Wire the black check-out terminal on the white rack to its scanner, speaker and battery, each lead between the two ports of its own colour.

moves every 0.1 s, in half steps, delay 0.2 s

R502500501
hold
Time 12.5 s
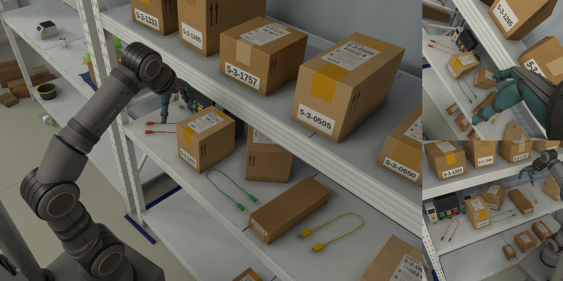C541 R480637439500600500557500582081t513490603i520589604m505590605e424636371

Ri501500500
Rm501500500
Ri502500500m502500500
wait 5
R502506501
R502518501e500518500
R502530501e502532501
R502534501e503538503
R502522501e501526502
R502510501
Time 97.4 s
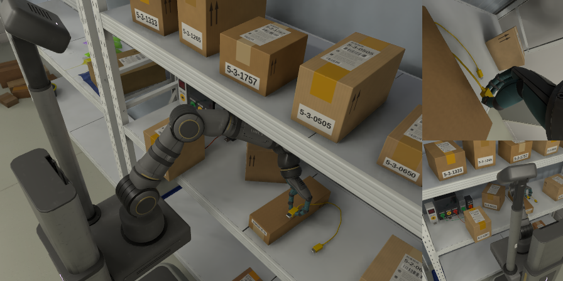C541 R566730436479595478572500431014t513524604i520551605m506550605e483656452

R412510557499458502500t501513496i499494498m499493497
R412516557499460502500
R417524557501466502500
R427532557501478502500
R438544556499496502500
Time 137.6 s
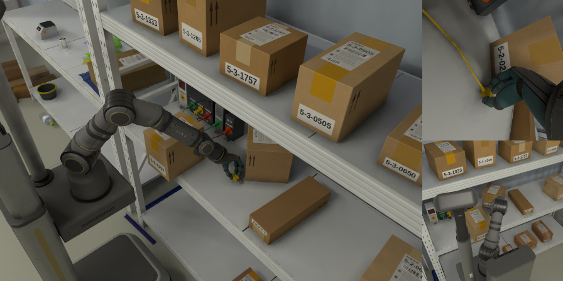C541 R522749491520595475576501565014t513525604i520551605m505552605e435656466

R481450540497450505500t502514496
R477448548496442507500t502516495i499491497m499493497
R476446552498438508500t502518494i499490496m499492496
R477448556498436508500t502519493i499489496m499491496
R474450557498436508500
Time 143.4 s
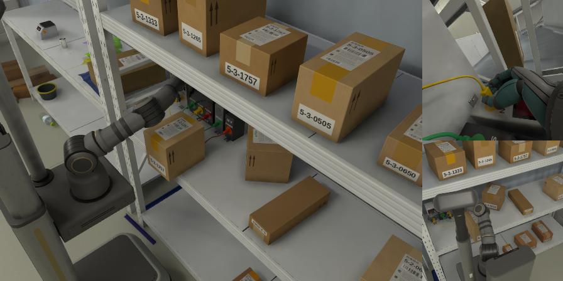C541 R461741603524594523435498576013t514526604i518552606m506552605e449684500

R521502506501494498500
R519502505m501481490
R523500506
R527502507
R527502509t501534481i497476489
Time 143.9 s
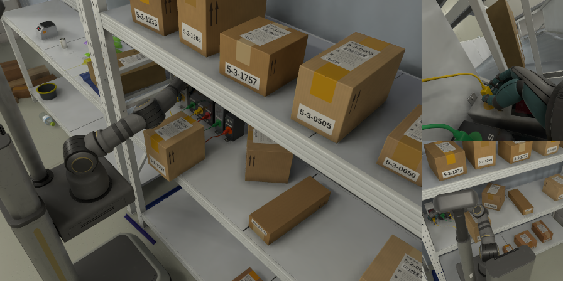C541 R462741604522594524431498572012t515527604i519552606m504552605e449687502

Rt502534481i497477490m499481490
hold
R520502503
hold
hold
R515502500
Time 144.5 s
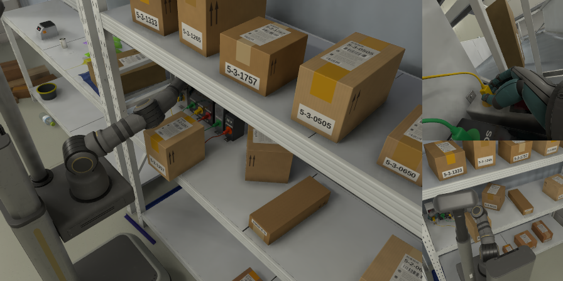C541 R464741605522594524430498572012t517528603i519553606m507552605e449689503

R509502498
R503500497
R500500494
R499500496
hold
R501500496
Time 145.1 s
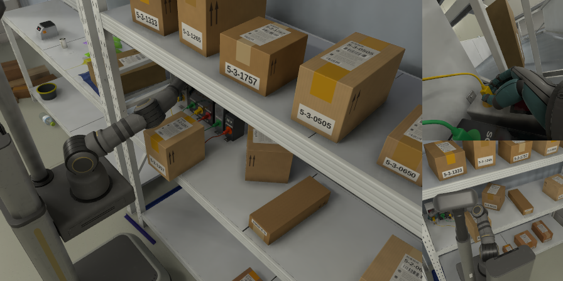C541 R463741604523594524431498572012t515528603i518553606m507552605e449687502

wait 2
Rt503527487i499482493m498485493
R501498496t501510497i500494498m499495498
R501496496t500499500i500501500m501500500
R501494496t500499500m501501500
R496486493t500499500i499502500m501501500
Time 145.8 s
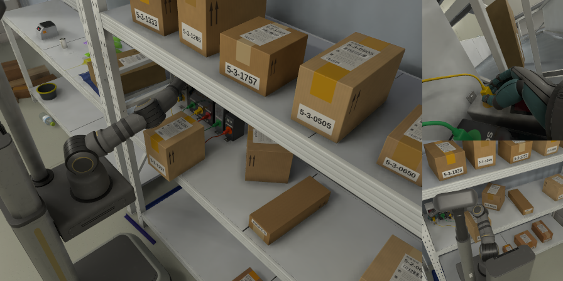C541 R463741604523594524431498572014t515526604i518553606m506553605e449687502

R489476487t500499500i499502500m500502500
R481464470498502501500t500495499i499505499m500505499
R473458454497502503500t499490500i501510499m500510499
R462458434494502507500t499485500i502514499m500514499
R456462416492502508500t499487501m499512500e500446423
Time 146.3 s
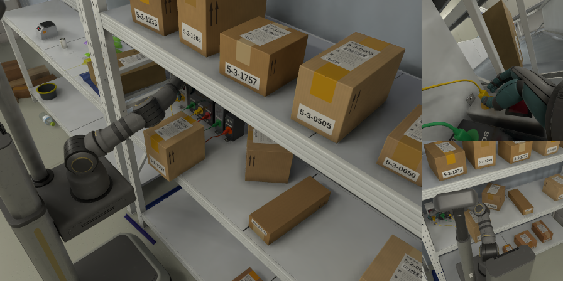C541 R461737601523594523432499573022t514523604i517558606m507557605e449683499

R449466402489502510500e494444414
R448470393487502509500e487446410
R444474390489502510500
R445480388490500508500
R447486387492496506500
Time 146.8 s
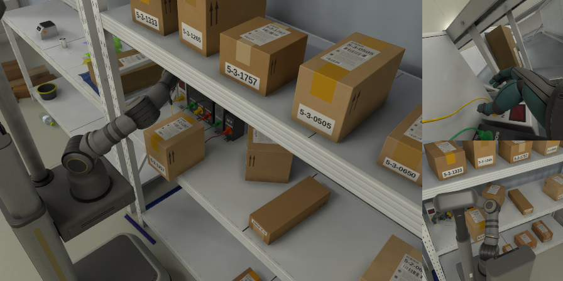C541 R450729581518597517433499574050t513508605i519570605m506571605e448671482

R448492385495492505500
R448498385497490503500
R448502383497488503500
R450504383498488501500
R450504383499488502500
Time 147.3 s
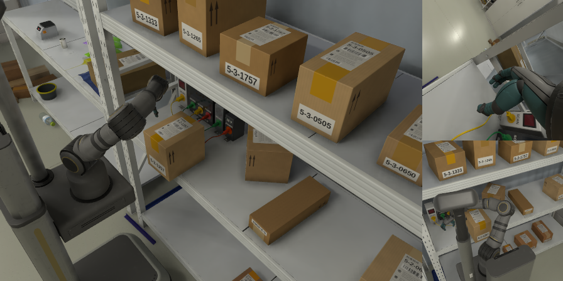C541 R438727556514598514431500572050t513508605i519570605m506571605e441663460

R452504384500488500500
R456504385500488500500
R472508387500488500500
R492512390502490499500
R519518395505492497500
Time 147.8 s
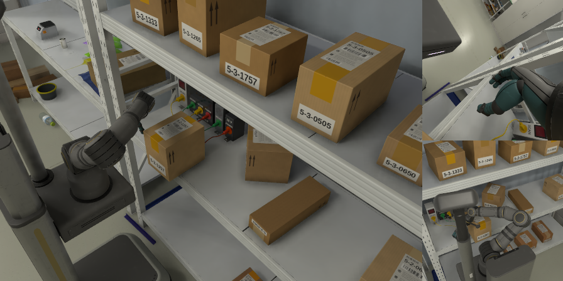C541 R426729527513598515424500565050t513508605i519570605m506571605e427669430

R543524400508494494500
R559530404508496494500
R565530412508498492500
R561526425508498494500
R550520443506500493500
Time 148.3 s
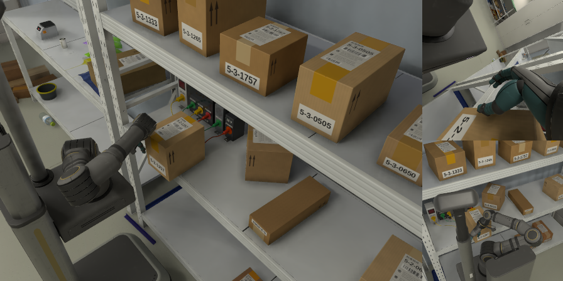C541 R433733507516597521421500562050t513508605i519570605m506571605e415681415

R534514464503500497500
R520508480501500498500
hold
hold
hold
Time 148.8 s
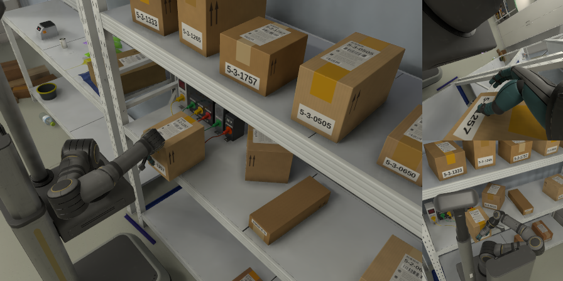C541 R441737497519595524421500561050t513508605i519570605m506571605e407688410

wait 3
R501500502
hold
hold
R508500508
R513500514
R520500520
R525500521
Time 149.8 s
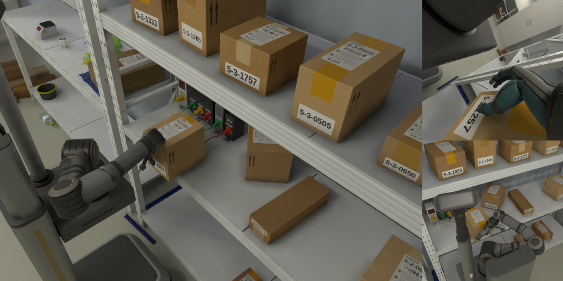C541 R442737498519595524421500561050t513508605i519570605m506571605e408688410

R532500521
R537500518
R542500515t498500500
R543500516
R543500516
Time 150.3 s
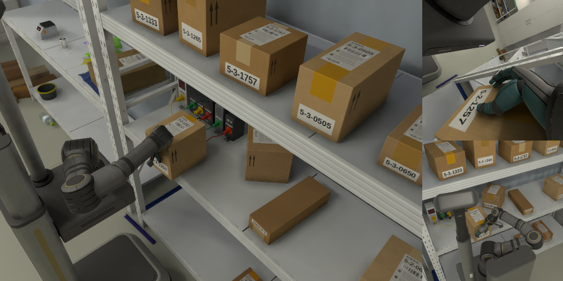C541 R448737502519595524421500561050t514508605i519570605m506571605e416687413

R543500516t498500499m499499500
R543500516
R543500516
R544500514t499499500m499498500
R542500513
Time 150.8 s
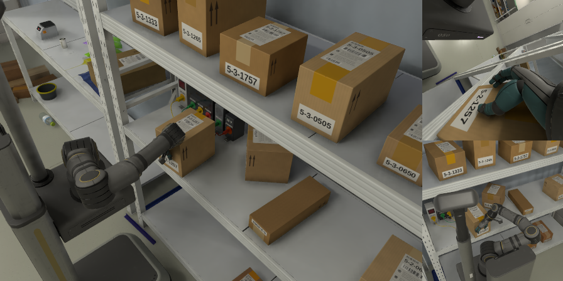C541 R457737505518595524421500561050t513509604i519570605m506572605e424687417

R538500512t499499501
R532500513
R523500508m500498500
hold
hold
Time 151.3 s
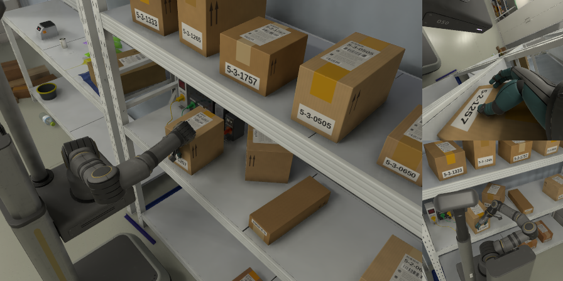C541 R465737507518595524421500561050t513508605i519570605m505571605e431687421

hold
R492496492t500497500i501503500m500503500
R483494479t500493499i501506500m500507500
R470486463t500495499
R462480449t500497500i500503500
R454474438
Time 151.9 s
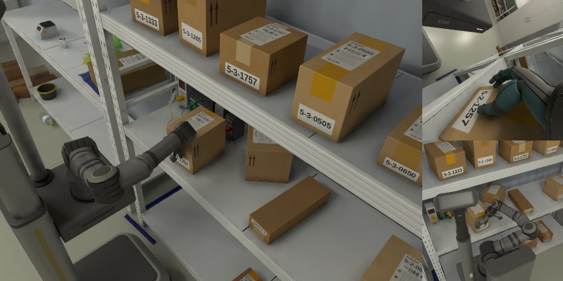C541 R465737506519595524421500561055t512505605i520573605m505572605e430687421

R453472434
R460474442
R467478452
R481486470
R490492485
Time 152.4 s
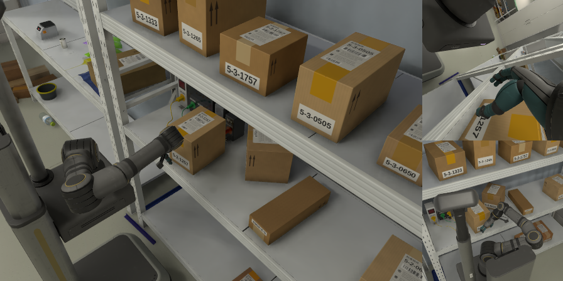C541 R455731492519595524421500562062t512502605i520576605m505577605e412687412

R497498495
hold
R502500501500500500500
hold
hold
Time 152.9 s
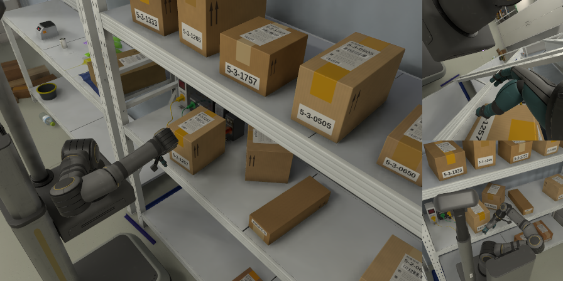C541 R453730489519595524421500561062t512502605i520576605m505577605e409687411

hold
hold
hold
hold
hold
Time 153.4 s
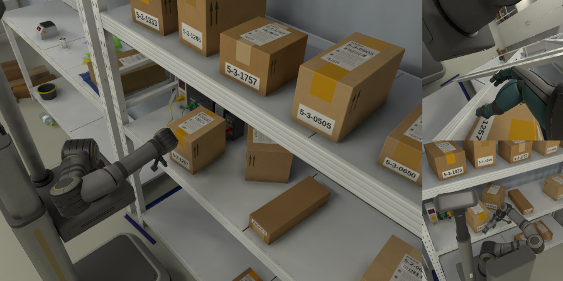C541 R453730489519595524421500562062t512502605i520576605m505577605e409687411

hold
hold
hold
hold
hold
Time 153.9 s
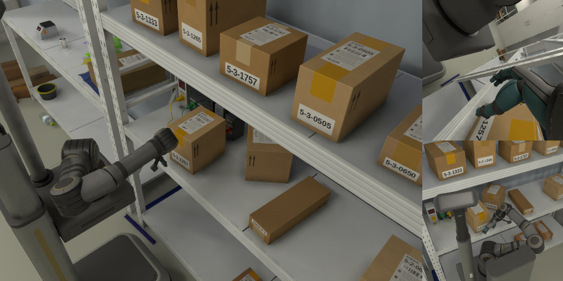C541 R453730489519595524421500562062t512502605i520576605m505577605e409687411

done
